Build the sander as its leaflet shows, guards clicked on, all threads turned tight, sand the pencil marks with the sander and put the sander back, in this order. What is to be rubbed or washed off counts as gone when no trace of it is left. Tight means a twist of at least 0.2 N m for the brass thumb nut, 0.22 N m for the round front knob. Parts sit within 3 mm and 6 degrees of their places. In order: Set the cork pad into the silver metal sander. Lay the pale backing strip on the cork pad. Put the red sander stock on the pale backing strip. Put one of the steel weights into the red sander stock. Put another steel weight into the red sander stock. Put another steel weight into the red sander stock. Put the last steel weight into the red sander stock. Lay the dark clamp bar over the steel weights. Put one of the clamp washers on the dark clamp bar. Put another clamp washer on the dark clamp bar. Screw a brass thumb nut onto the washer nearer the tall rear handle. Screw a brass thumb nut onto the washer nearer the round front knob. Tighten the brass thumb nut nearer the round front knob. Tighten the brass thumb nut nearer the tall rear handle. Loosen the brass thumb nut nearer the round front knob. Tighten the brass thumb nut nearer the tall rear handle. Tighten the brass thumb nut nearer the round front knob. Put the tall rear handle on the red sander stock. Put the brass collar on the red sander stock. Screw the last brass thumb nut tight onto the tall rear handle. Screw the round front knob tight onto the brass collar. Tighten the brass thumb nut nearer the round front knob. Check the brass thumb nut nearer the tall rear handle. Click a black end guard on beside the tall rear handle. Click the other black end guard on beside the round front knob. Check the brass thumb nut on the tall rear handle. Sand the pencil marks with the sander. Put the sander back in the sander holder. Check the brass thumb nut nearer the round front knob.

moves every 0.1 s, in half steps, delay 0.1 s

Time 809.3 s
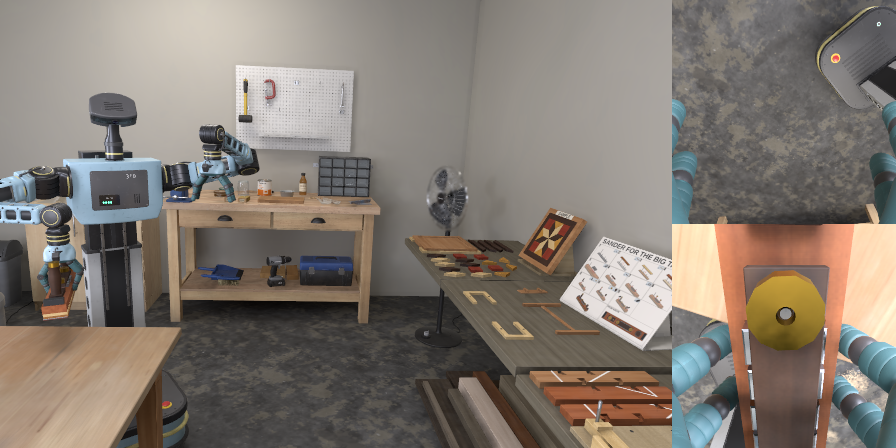C512 R291629589500600500408500461051t519467630i519534631m481534631r481467631e213570592 L391568658500600500400500509111t518566631i519434631m481434631r481566631e407542726

B494475482
B496481487
B497488492
hold
hold
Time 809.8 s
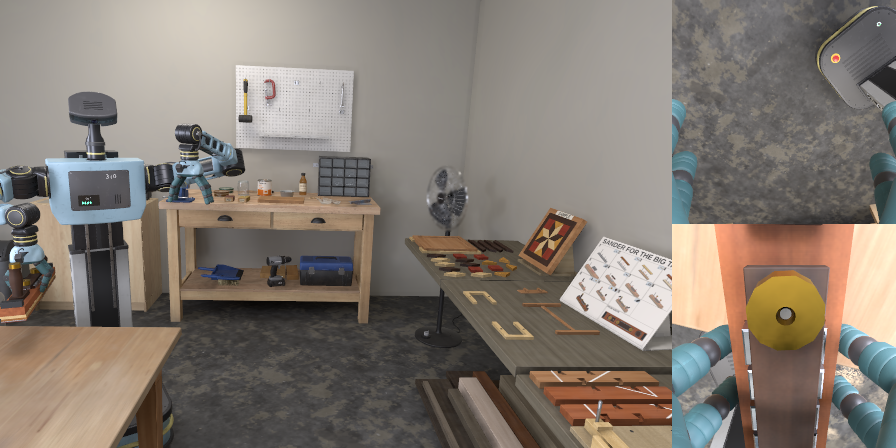C512 R275629585500600500406500466051t519467630i519534631m481534631r481467631e200570592 L378568649500600500401500514111t518566631i519434631m481434631r481566631e400542717

hold
hold
hold
hold
hold
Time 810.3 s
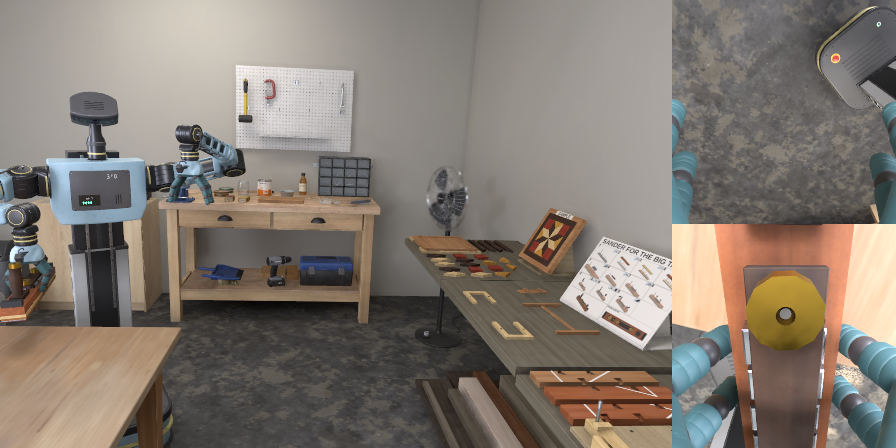C512 R276629585500600500406500466051t519467630i519534631m481534631r481467631e200570592 L379568649500600500401500514111t518566631i519434631m481434631r481566631e400542717

hold
hold
R470490503500486500500
R438494501500472500500
R401498500500454500500
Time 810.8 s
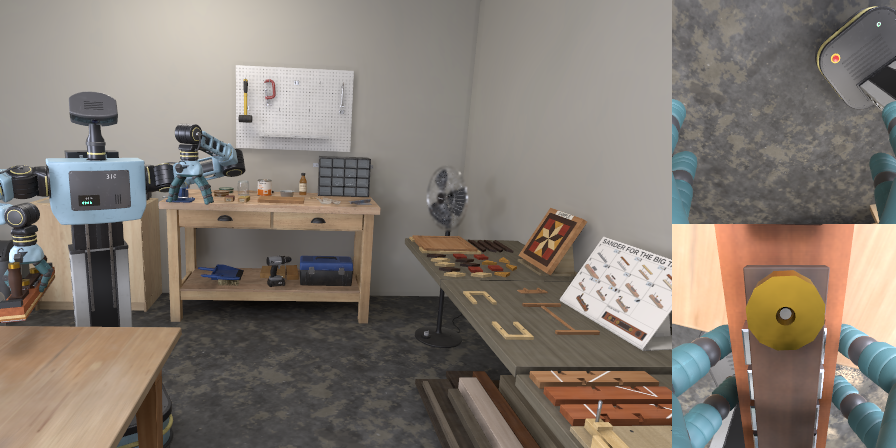C512 R274629585500600500407500463051t519467630i519534631m481534631r481467631e196569594 L379568649500600500401500514111t518566631i519434631m481434631r481566631e400542717

R379502501500444500500
R369506502500438502500
R367510502500436502500
R369514504500436502500
R374520506500436502500
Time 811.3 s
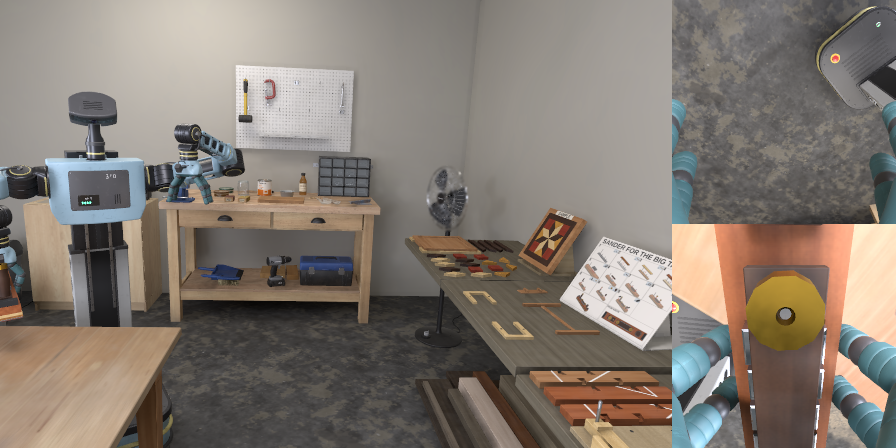C512 R251632584501600500428500430051t519467630i519534631m481534631r481467631e178559611 L378568649500600500401500514111t518566631i519434631m481434631r481566631e400542717

R377524510500436502500
R380530513500436502500
R382534515499436502500e473456575
R385540516499436502500e481462564
R389544517499436502500e486468553
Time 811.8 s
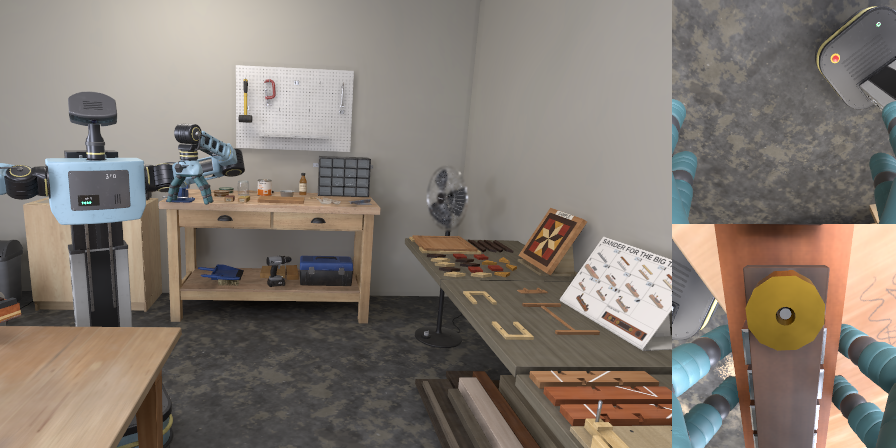C512 R226641586501600500465500406051t519467630i519534631m481534631r481467631e171549627 L378568649500600500401500514111t518566631i519434631m481434631r481566631e400542717

R396546520499438502500
R414540519500448502500
R436528516500460502500
R462512512500476502500
hold
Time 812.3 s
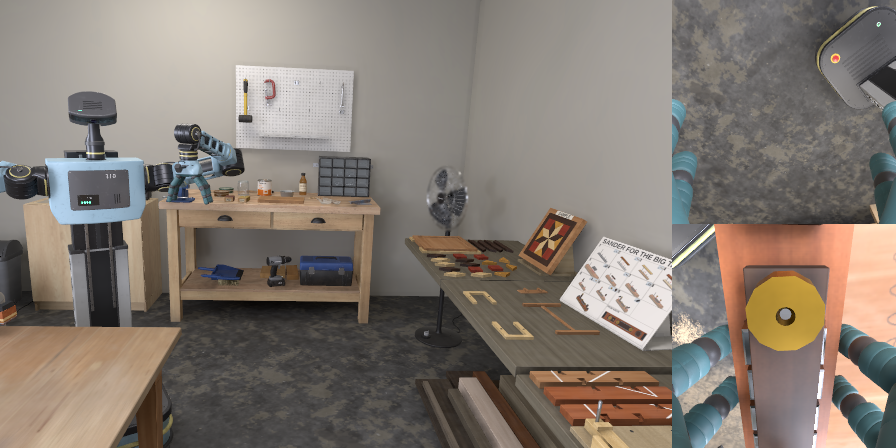C512 R208651589501600500502500400051t519467630i519534631m481534631r481467631e170545632 L378568649500600500401500514111t518566631i519434631m481434631r481566631e400542717

R495490505499496502500
R499488504
hold
hold
R501490504
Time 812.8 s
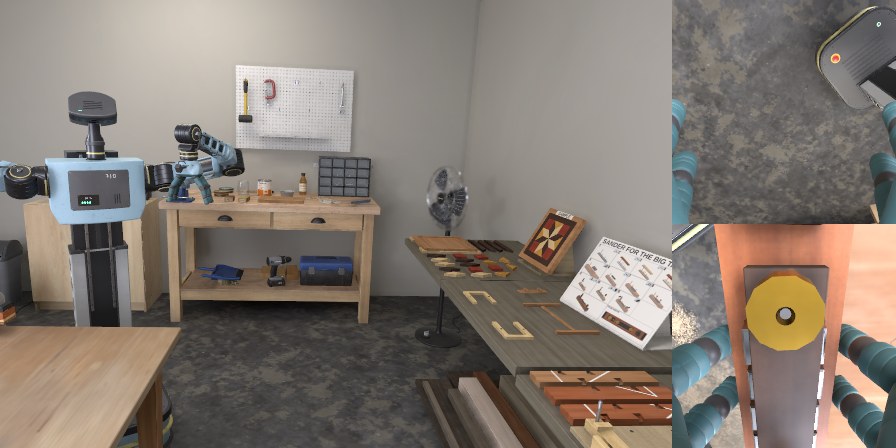C512 R207652589500600500505500400051t519467630i519534631m481534631r481467631e170545632 L378568649500600500401500514111t518566631i519434631m481434631r481566631e400542717

R503494505
R503498505
R503500503
R501500504
R501500504
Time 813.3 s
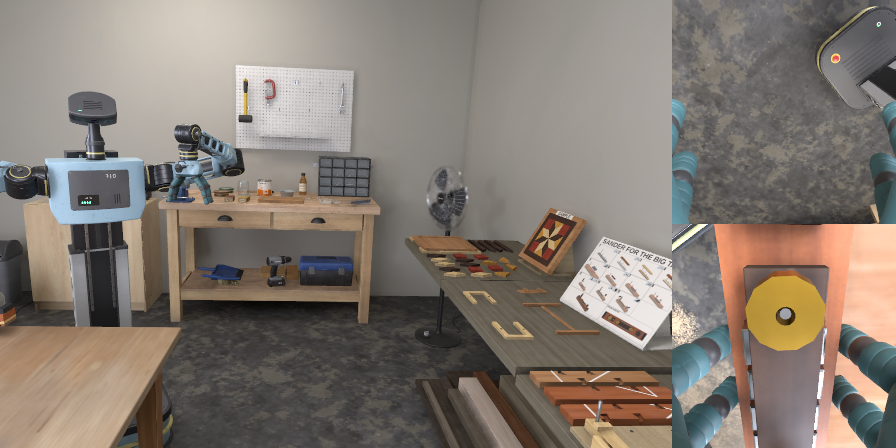C512 R207654589500600500505500400051t519467630i519534631m481534631r481467631e170546630 L378568649500600500401500514111t518566631i519434631m481434631r481566631e400542717

R501500504
R501500504
R501500504
R503500503
R503502503
